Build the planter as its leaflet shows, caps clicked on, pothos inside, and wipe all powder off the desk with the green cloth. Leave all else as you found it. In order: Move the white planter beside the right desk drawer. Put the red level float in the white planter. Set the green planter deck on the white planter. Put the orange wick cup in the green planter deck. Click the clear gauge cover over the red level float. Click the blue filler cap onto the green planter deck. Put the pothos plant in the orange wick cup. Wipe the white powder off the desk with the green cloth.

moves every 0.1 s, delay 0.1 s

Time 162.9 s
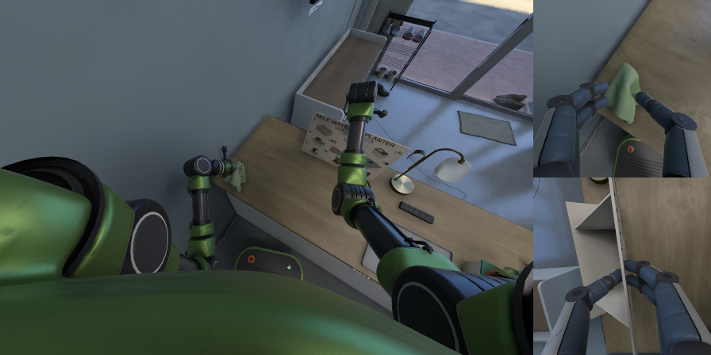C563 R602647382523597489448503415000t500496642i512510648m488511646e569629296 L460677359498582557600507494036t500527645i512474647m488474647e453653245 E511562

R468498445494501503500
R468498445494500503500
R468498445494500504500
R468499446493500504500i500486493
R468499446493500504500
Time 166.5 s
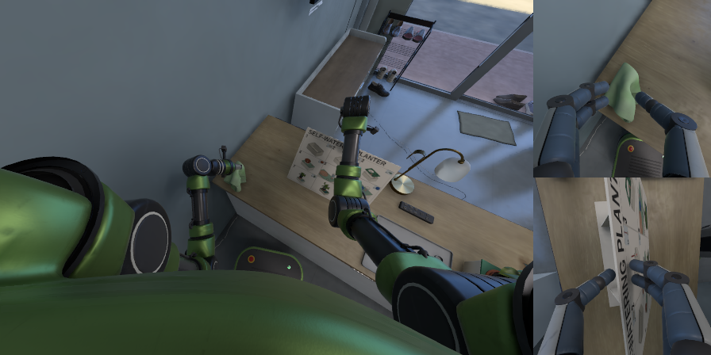C563 R595657368515596475447486416020t500482645i512518647m488520646e567635289 L460677358498582557600507494036t500527645i512474647m488474647e453653245 E511562

Rt500496500m500502500
Rt500498500
hold
R501493500
R502483503
R504466504
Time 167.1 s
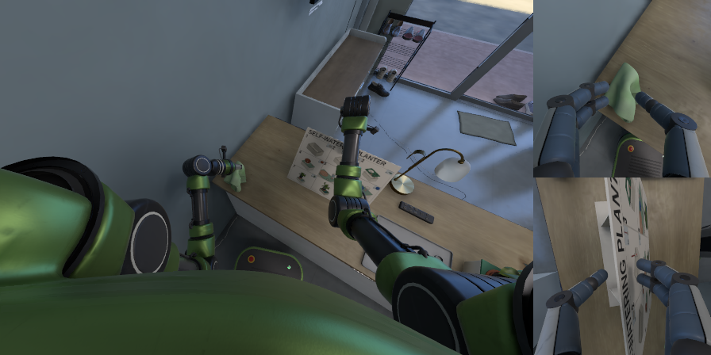C563 R595657368515596475447486416040t500471645i512528647m488528646e568635289 L460677358498582557600507494036t500527645i512474647m488474647e453653245 E511562

R505449504
R504437498
R501431490
R498435483
R496445480
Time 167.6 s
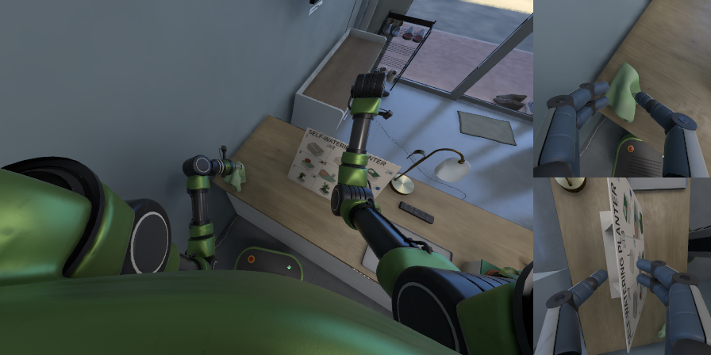C563 R596636368515596475447486416040t500471645i512528647m488528646e569629295 L460677358498582557600507494036t500527645i512474647m488474647e453653245 E511562

R495459482
R496472486
R498483491
R499491495
hold
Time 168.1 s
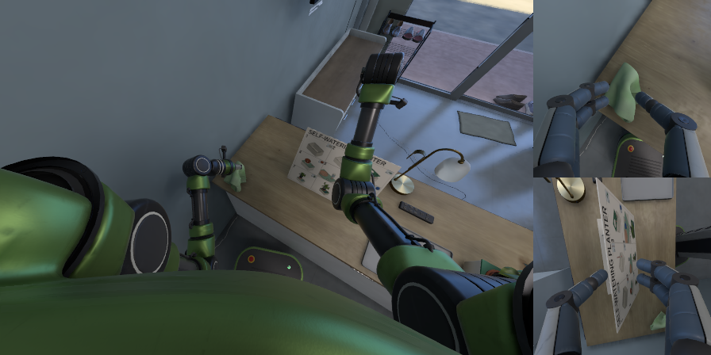C563 R595622363515596475447486416040t500471645i512528647m488528646e569626299 L460677358498582557600507494036t500527645i512474647m488474647e453653245 E511562

hold
hold
hold
hold
hold
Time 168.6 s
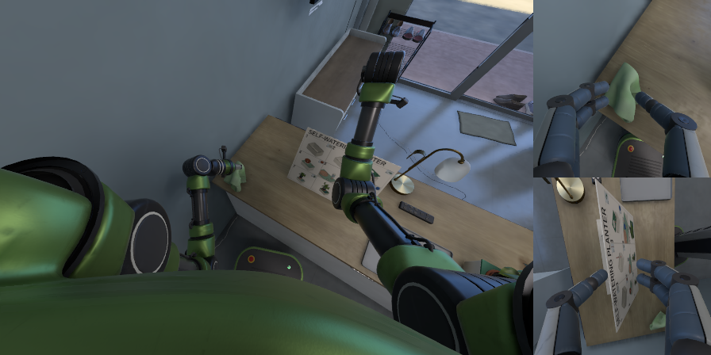C563 R595622363515596475447486416040t500471645i512528647m488528646e569625300 L460677358498582557600507494036t500527645i512474647m488474647e453653245 E511562

hold
hold
hold
hold
hold
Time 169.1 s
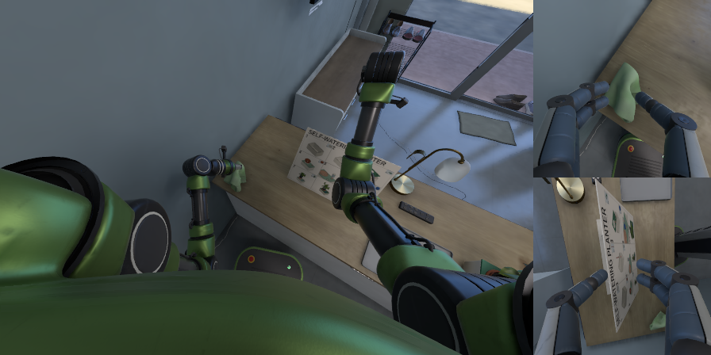C563 R595622363515596475447486416040t500471645i512528647m488528646e569625300 L460677358498582557600507494036t500527645i512474647m488474647e453653245 E511562

done
